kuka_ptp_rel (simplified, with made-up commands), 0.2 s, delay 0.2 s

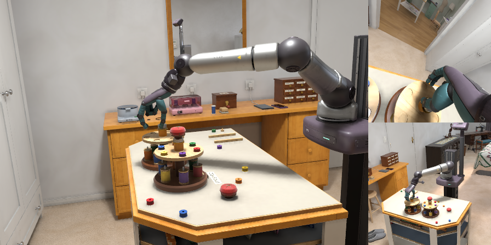R joints -31 64 -75 70 -105 -49 158, 740 -63 165, 4 -2 -100, 95 -31 4, 39, tips 16 19 124, 23 73 126, 6 73 126, -10 40 65, -21 39 59. Torso joints 663. Base. Camera 853 1076 432, -19 -96 -23, -98 20 -5

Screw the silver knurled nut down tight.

PTP_REL {A1 0.88, A2 -0.46, A3 0.38, A4 0.64, A5 0.51, A6 0.09, A7 -1.71}
GRIP(37.0)
